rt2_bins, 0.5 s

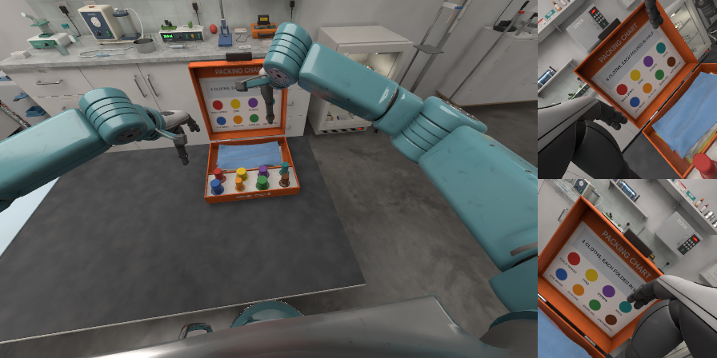R 649 -75 242, 22 0 -98, 98 0 22, 96, tips 15 -12 123, 21 105 124, 4 106 125. L 578 157 180, 17 -4 -98, -97 18 -18, 96, tips 15 12 123, 21 -105 124, 4 -106 125. Base. Head -8 52. Camera 156 -11 521, 61 -9 -79, -14 -99 0

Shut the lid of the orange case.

0 156 152 172 127 96 128 0 128 128 128 128 128 128 128 128 128 99 158 135 120 100 95 0 128 128 128 128 128 128 128 128 128 128 128 128 128 128
